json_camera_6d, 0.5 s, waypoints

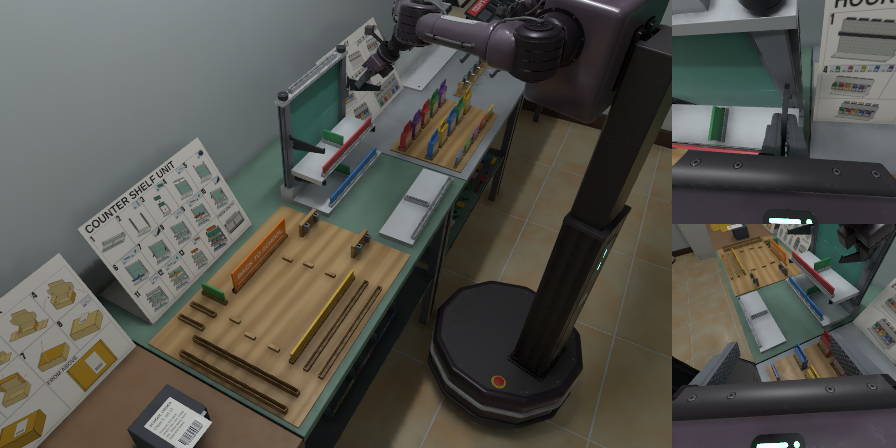R 439 -489 1708, -66 75 -1, -62 -54 57, 110. L 77 -443 1737, -57 49 66, 49 -44 75, 6. Base. Camera 1137, 0 -72 -69
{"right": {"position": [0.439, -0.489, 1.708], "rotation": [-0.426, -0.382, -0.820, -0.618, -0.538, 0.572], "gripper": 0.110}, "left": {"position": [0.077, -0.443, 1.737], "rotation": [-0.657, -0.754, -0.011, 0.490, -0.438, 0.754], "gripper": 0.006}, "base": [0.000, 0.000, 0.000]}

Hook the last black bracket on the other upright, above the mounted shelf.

{"right": {"position": [0.439, -0.490, 1.708], "rotation": [-0.427, -0.381, -0.820, -0.618, -0.539, 0.572], "gripper": 0.110}, "left": {"position": [0.068, -0.440, 1.748], "rotation": [-0.657, -0.754, -0.011, 0.490, -0.438, 0.754], "gripper": 0.000}, "base": [0.000, 0.000, 0.000]}
